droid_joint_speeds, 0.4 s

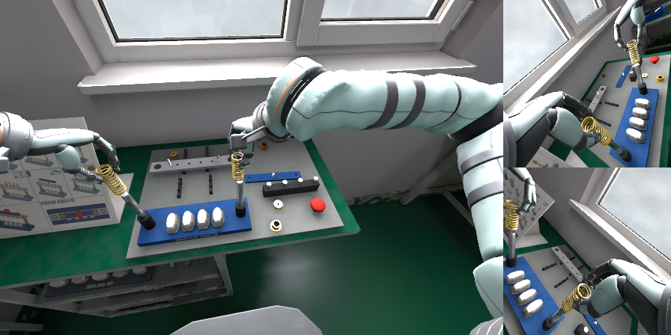R joints 91 57 -59 130 96 -94 112, 425 -37 260, -6 20 -98, 97 26 0, 18, tips 13 23 104, 20 54 105, 5 53 105. L joints 68 94 -45 129 116 -64 48, 423 213 261, -10 -17 -98, -87 50 0, 18, tips 12 -23 104, 20 -53 106, 5 -54 105. Torso joints 230. Base. Head -9 41. Camera 149 -13 551, 64 -12 -76, -16 -99 2

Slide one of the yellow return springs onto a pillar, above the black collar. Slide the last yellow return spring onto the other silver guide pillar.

[-0.05, 0.00, -0.01, 0.01, -0.07, 0.02, -0.01, 0.96, 0.000, 0.000, 0.000, 0.000, 0.000, 0.000, 0.000, 0.000, 0.000, -0.05, -0.02, -0.02, 0.02, -0.08, 0.05, 0.01, 0.96, 0.000, 0.000, 0.000, 0.000, 0.000, 0.000, 0.000, 0.000, 0.000, 0.000, 0.000, 0.000, 0.000, 0.00, 0.00]
